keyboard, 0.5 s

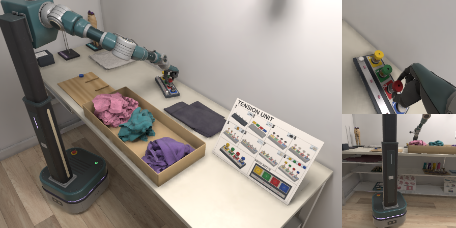R -5 954 1630, 0 100 0, 68 0 73, 20, tips 15 23 124, 15 70 125, 7 45 63, -10 43 56, -22 42 51. Base. Camera 1827, 0 60 80, 100 0 0

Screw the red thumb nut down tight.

> a21 r3 s1 x2 thumb 0 2 0 middle -1 -1 8 ring 0 -3 9 little 0 -2 8
